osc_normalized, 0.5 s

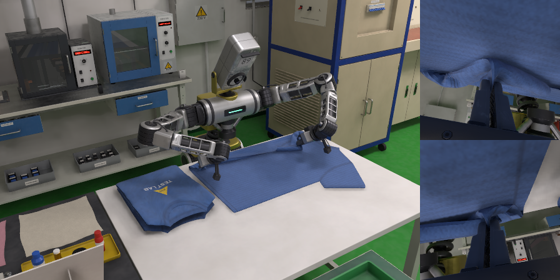R 228 -239 35, -78 0 -62, -1 -100 1, 3. L 315 226 49, -77 0 -64, -1 -100 0, 4. Base. Camera 1544 -906 854, -79 43 -43, 49 87 -3

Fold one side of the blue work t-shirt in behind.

[0.074, -0.004, -0.034, -0.001, 0.134, -0.001, 0.97, 0.153, 0.001, -0.098, -0.005, 0.159, 0.006, 0.94, 0.000, 0.000, 0.000]
